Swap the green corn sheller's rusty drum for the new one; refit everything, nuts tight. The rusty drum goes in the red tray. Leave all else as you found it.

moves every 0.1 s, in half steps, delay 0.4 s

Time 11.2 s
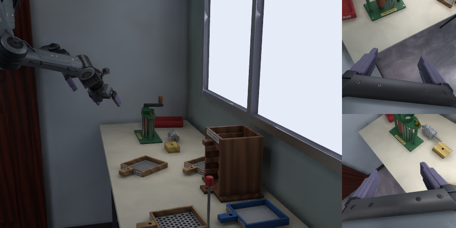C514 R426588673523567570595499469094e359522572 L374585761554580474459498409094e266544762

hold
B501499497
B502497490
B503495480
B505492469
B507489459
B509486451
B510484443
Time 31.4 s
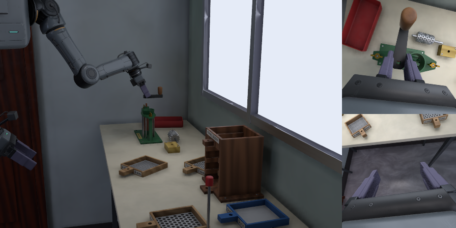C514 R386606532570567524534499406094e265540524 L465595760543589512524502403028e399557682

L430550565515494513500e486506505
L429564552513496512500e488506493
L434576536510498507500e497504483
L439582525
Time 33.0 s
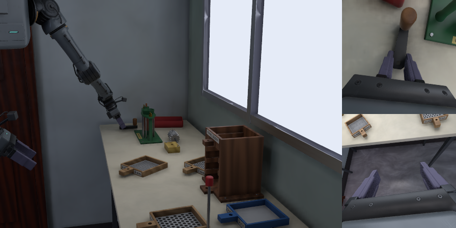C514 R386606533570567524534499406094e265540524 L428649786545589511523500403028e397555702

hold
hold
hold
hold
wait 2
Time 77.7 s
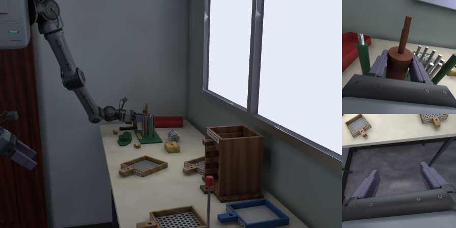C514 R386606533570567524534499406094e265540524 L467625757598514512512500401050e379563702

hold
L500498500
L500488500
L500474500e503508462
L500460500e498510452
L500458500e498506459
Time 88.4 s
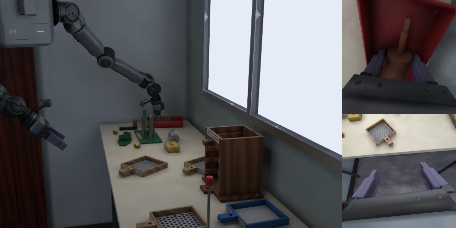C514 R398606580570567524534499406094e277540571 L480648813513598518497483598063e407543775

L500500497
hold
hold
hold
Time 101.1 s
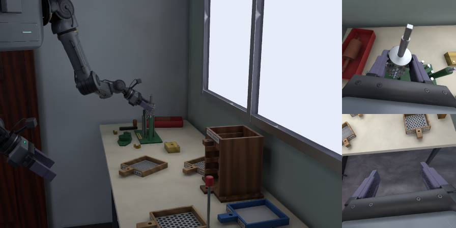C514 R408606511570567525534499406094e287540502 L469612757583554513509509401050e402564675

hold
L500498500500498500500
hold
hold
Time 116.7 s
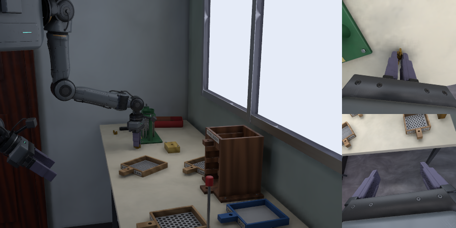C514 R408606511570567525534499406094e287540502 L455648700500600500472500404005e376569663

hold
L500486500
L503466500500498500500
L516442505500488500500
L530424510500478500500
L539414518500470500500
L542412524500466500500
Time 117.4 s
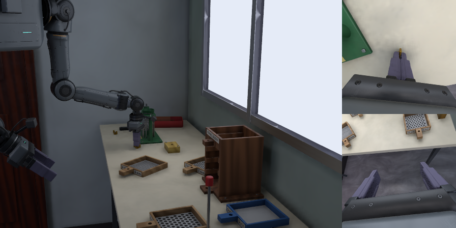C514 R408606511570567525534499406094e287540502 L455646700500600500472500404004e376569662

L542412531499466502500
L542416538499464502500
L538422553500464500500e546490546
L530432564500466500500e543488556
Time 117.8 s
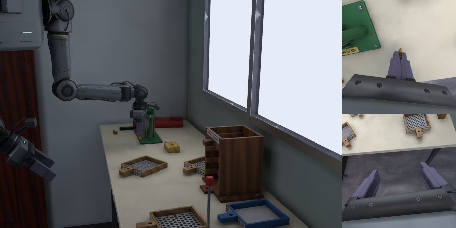C514 R408606511570567525534499406094e287540502 L461629703501600500490500400004e382569662

L515454571502472501500
L505476571502478501500
L497500548500486500500
L496512522
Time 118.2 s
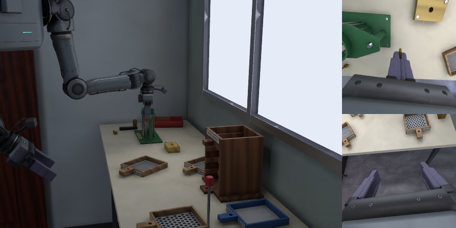C514 R408606511570567525534499406094e287540502 L470612713501600500517499401004e392567671

hold
L499504502
hold
hold
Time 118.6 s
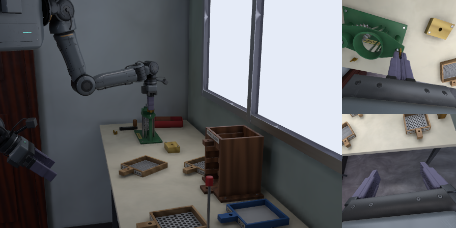C514 R408606512570567525534499406094e287541502 L471608725500600500531499405004e397565676

L501502498
L500506500
L500508500
L500508500
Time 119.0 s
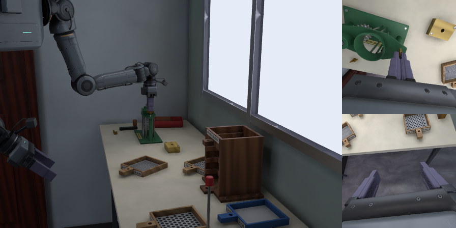C514 R408606511570567525534499406094e287540502 L471609725500600500531500405004e396565676

L500510500
L500510500500508500500
L500506500500546500500
L500502500500578500500
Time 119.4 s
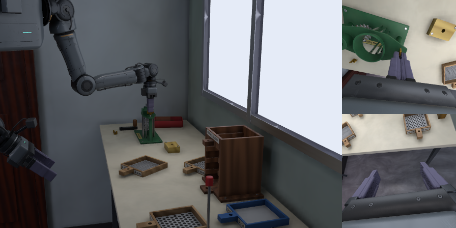C514 R408606511570567525534499406094e287540502 L471610725500600500531500405004e396565676

L500502500500560500500
hold
hold
hold
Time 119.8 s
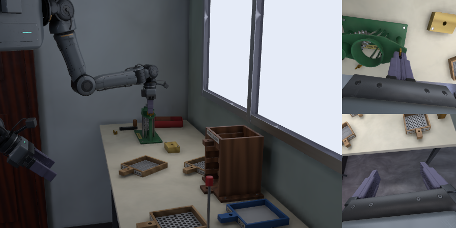C514 R408606511570567525534499406094e287540502 L471612725500600500500500400004e397565674

L500502500500500500530
hold
hold
hold
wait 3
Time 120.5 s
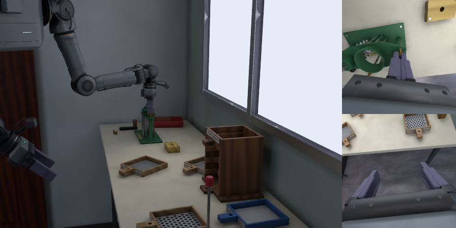C514 R408606511570567525534499406094e287540502 L471612725500600500489500401004e397565674

hold
L511498495
L526498484
L533498475
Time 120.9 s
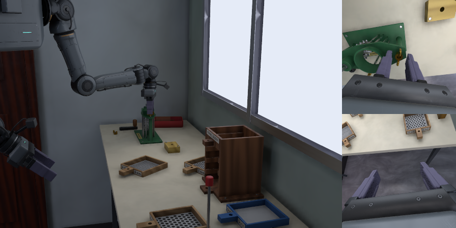C514 R408606511570567525534499406094e287541502 L471612725500600500490500401034e397565674

L526498472
L508500471
L491500471
L477500473
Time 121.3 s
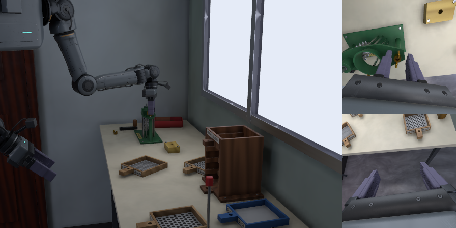C514 R408606511570567525534499406094e287540502 L475612723500600500490500401034e399565674

L464502481
L456502495
L454502509
L461502519
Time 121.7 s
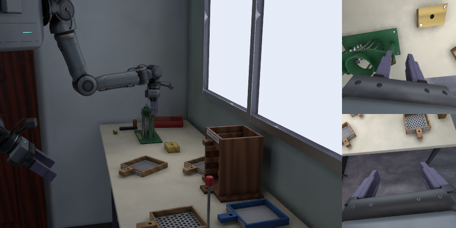C514 R408606512570567525534499406094e287541502 L475611717500600500490500401034e396566672

L474500526
L490500530
L508500530
L523500527
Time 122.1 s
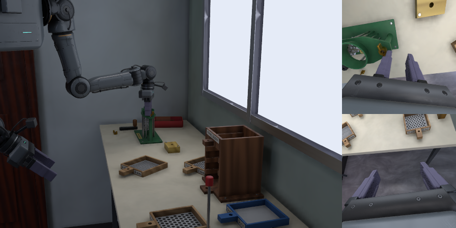C514 R408606511570567525534499406094e287540502 L466612717500600500490500401034e390567669

L537498517
L544498505
L548498493
L540500482
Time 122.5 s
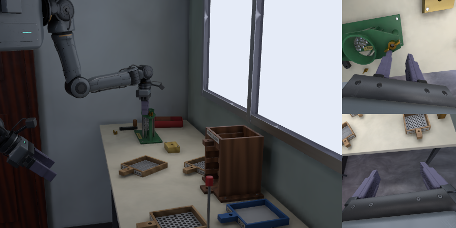C514 R408606511570567525534499406094e287540502 L466612723500600500490500401034e393567672

L526502474
L510500470
L492500470
L476502475
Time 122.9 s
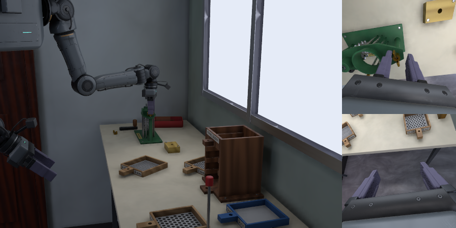C514 R408606511570567525534499406094e287540502 L475612723500600500490500401034e399565675

L463502483
L456502495
L454502506e470506480
L460500518
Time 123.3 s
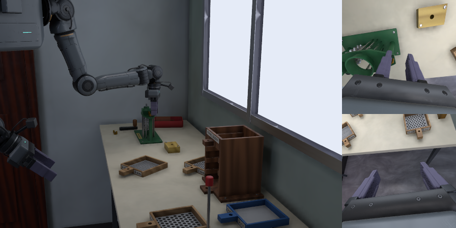C514 R408606512570567525534499406094e287541502 L475612717500600500490500401034e396566672

L474500526
L492500531
L509500531
L523500527
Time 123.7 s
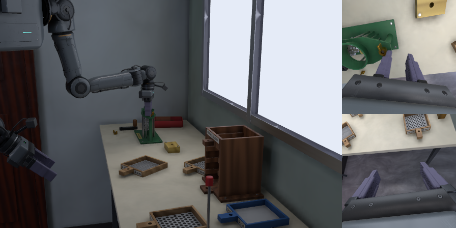C514 R408606511570567525534499406094e287540502 L466612717500600500490500401034e390567669

L537498517
L544498505
L546498494
L540500482
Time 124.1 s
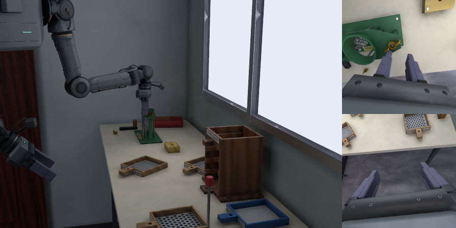C514 R408606511570567525534499406094e287540502 L466612723500600499490499401034e393566672

L526502472
L508500469
L492500470
L476502475
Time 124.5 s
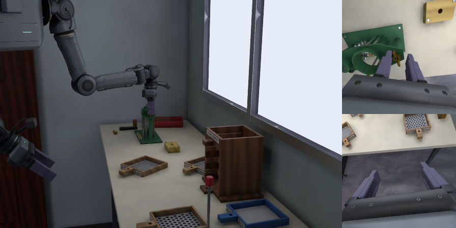C514 R408606511570567525534499406094e287540502 L475612723500600500490500401034e399565675

L463502483
L456502495
L454502506
L461502519
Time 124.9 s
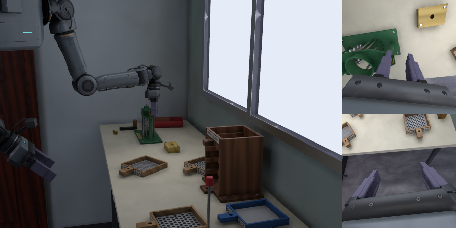C514 R408606512570567525534499406094e287540502 L476612717500600500490500401034e396566672

L476500527
L492498531
L506500532
L523500527
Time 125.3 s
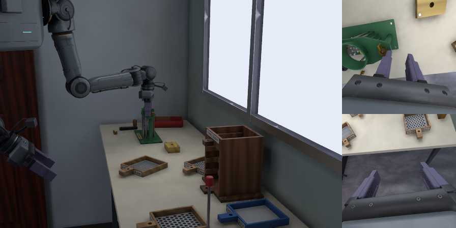C514 R408606511570567525534499406094e287540502 L466612717500600500490500401034e390567669

L537498517
L545498503
L546498491
L537500483
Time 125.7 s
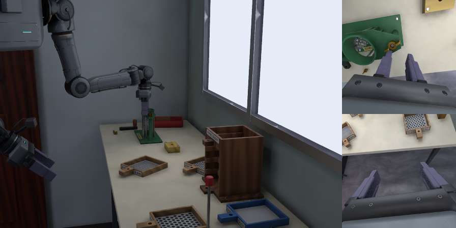C514 R408606511570567525534499406094e287540502 L466613723500600500490500401034e393566672

L524502473
L510502470
L492500470
L477500473
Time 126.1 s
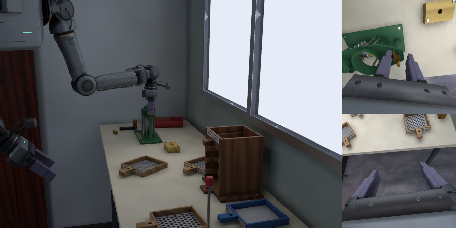C514 R408606511570567525534499406094e287540502 L475612723500600500490500401034e399565675

L463502483
L456502495
L452502507
L460502518e481506486
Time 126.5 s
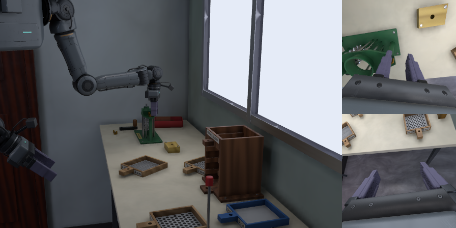C514 R408606512570567525534499406094e287540502 L476612717500600500490500401034e396566672

L476500527
L493500530
L508500530
L523498527
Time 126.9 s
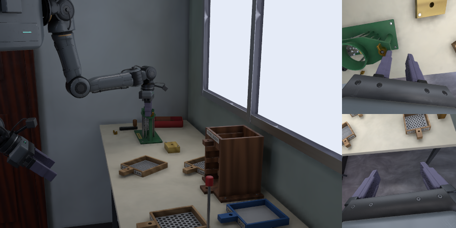C514 R408606511570567525534499406094e287540502 L466613717500600500490500401034e390567669

L536498519
L545498506
L546500494
L526500494501492498466
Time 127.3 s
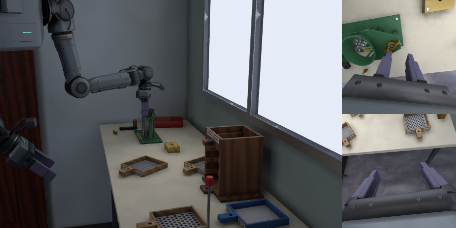C514 R408606511570567525534499406094e287540502 L465613723500600500490500401034e393567672

L490500507501476498500
L472502514500476500500
L483502510500488500500
hold
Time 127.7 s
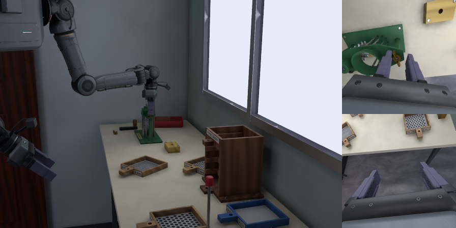C514 R408606511570567525534499406094e287540502 L474613723500600500491500400034e399565675

L500500500500500500500
hold
hold
hold
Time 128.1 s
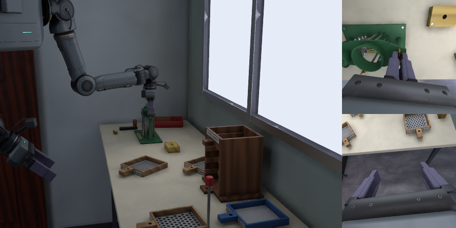C514 R408606511570567525534499406094e287540502 L471613725500600500504500400004e397565675

hold
L500500500500526500500
L499500502500570500500
L499500502500578500500
L500500500500544500500
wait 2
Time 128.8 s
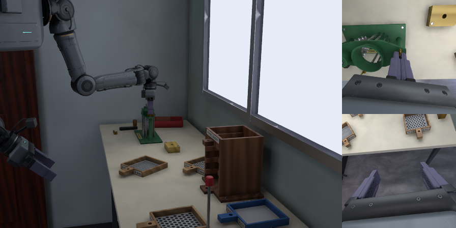C514 R408606511570567525534499406094e287540502 L471613725500600500490500400004e397565674

hold
L499500502500508500520
hold
hold
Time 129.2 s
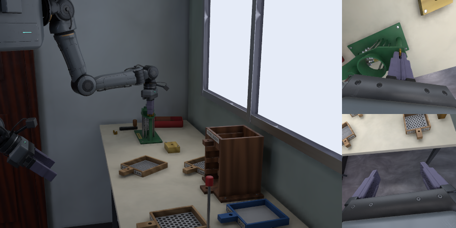C514 R408606511570567525534499406094e287540502 L471613725500600500466500406004e397565674

hold
hold
hold
hold
hold
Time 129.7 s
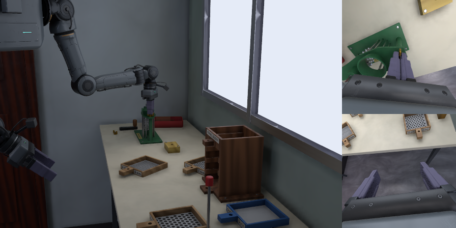C514 R408606511570567525534499406094e287540502 L471613726500600500465500406020e397565674

L500484500
L496468502501502498500
L480458517506506495500
L458458534510510490500
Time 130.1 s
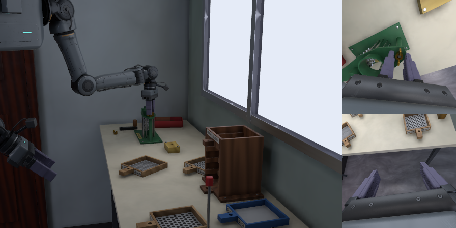C514 R408606511570567525534499406094e287540502 L471613726500600500463500407024e397565673

L436478550515512486500
L423504558519516484500
L418524561520518490500
L422536559518516496500
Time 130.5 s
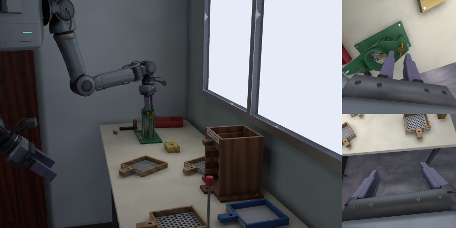C514 R408606511570567525534499406094e287540502 L467604729505600504459505409024e394566672

L425544559514516501500
L425554554508516506500
L427560548503516510500
L429564547496516512500
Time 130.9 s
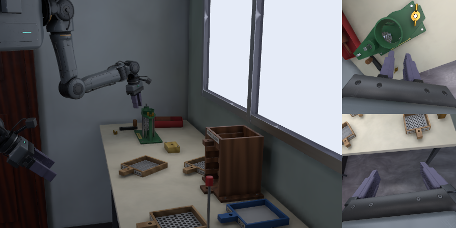C514 R408606511570567525534499406094e287540502 L450608742514598516450521416024e384568666

L431568544489516515500e499496546
L436570540484516515500
L438572537481514513500
L449572529480512510500
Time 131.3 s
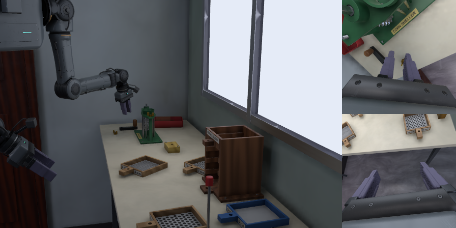C514 R408606511570567525534499406094e287540502 L433621754510598516438519424024e381568667

L466556520487508508500
L483536510
L493520502
L497506500500500500500
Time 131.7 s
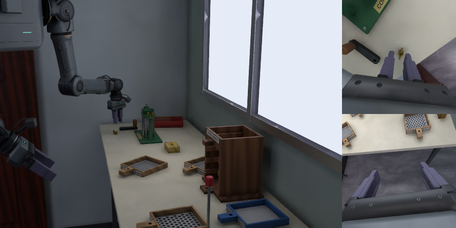C514 R408606511570567525534499406094e287541502 L420638762502600502429503430024e382566681

hold
hold
L501512498
L501522498500498500500
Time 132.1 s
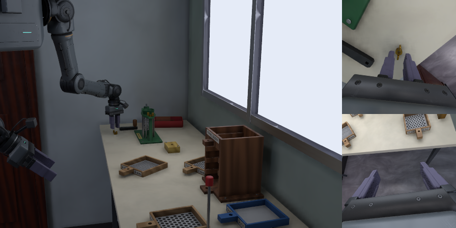C514 R408606511570567524534499406094e287541502 L418643763500600500428500431024e382565685

L500524500
L502522501500498500476
L502516501
L500508500
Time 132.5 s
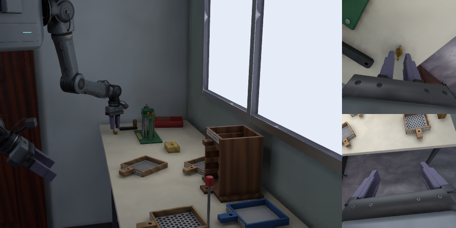C514 R408606511570567525534499406094e287541502 L418645763500600500428500430024e382565685

hold
hold
hold
hold
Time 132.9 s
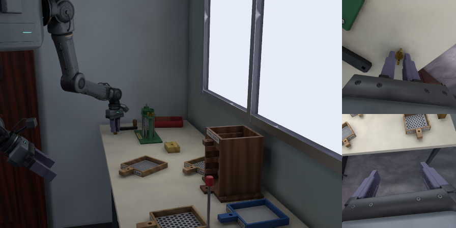C514 R408606511570567525534499406094e287541502 L418648763500600500429500430007e382564687

hold
L501484498
L504466501501498498500
L515446503504488498500
L530432507508478496500
L544426507509470494500
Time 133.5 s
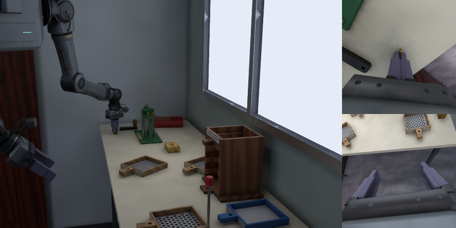C514 R408606511570567525534499406094e287541502 L418648763500600500429500430004e382565686

L552426511509466494500
L558428513508464493500
L563430516505464494500
L567434517498464496500
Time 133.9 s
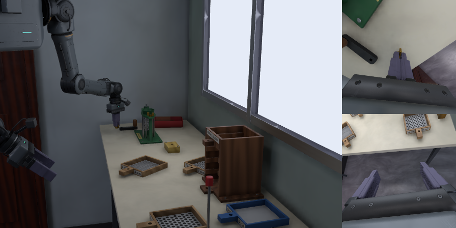C514 R408606511570567524534499406094e287541502 L423635764503600504438505422004e384566681

L571436518494464498500
L573444519490464500500
L573454519489466502500
L570466519489470505500
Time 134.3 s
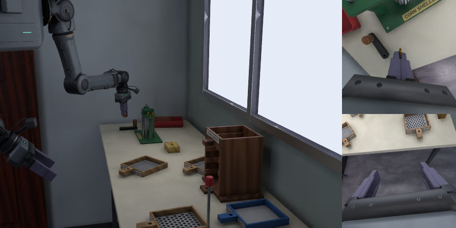C514 R408606511570567524534499406094e287541502 L436620767505599510461511408004e390565683

L563478519491476506500
L542498514495484504500
L521512508
L506514502
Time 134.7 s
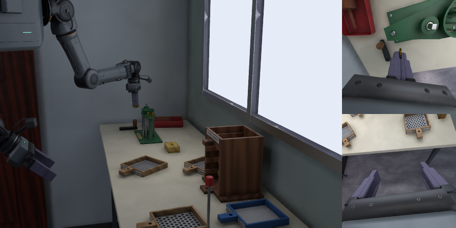C514 R408606511570567525534499406094e287541502 L452608771502600503487503401004e402557695

hold
L500500500
hold
hold
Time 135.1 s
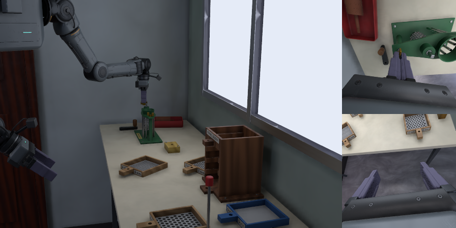C514 R408606511570567525534499406094e287541502 L460608773500600500497500400004e407553700

hold
L500502500
L500506500
L500508500
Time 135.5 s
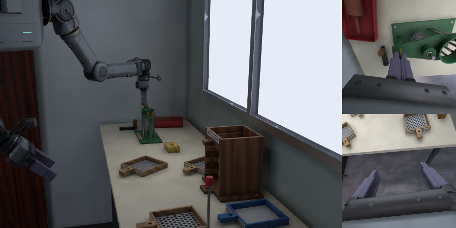C514 R408606511570567525534499406094e287541502 L460609773500600500497500400004e407553700

L500508500
L502510501
L500510500500508500500
L500506500500546500500
L500502500500578500500
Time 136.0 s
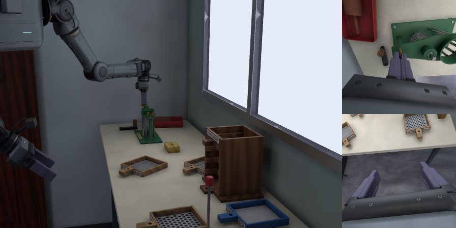C514 R408606511570567525534499406094e287541502 L460610773500600500496500400004e407553700

L500502500500558500500
L500502500500522500500
hold
hold
